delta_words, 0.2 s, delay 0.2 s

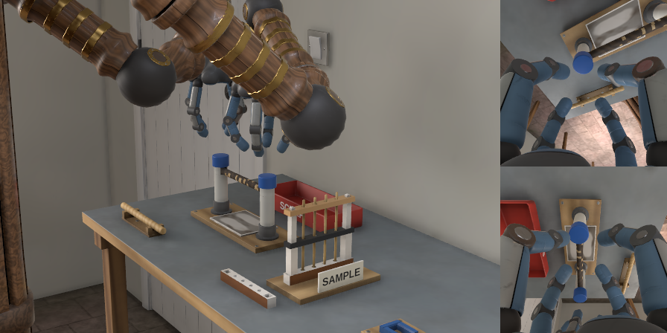R 26 451 1733, 0 100 0, -98 0 21, 60, tips 0 -40 179, 40 0 179, 0 39 179, -40 0 179. L -83 451 1901, 0 100 0, 79 0 -62, 60, tips 0 40 179, 40 0 179, 0 -40 179, -40 0 179. Base. Camera 676, 0 28 96, 100 0 0

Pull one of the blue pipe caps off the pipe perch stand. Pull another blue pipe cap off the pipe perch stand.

R right 8 down 31 away 1 open 1t500500500i500500500m500501500r500500500 L right 9 down 31 away 2 tipaway 0 open 1t500500500i499500500m500501500r501500500 B500500500
